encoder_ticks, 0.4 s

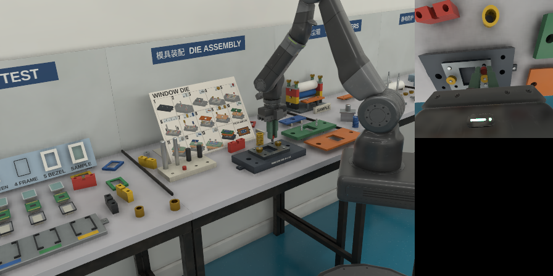R joints 12 37 105 1 38 22, 436 -149 78, 0 1 -100, -58 -82 -1, 14. Torso joints 463. Base. Camera 127 1200 600, 38 -86 -35, -92 -38 -7
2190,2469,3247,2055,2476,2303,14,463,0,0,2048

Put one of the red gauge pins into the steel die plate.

2189,2474,3248,2053,2470,2305,0,463,0,0,2048
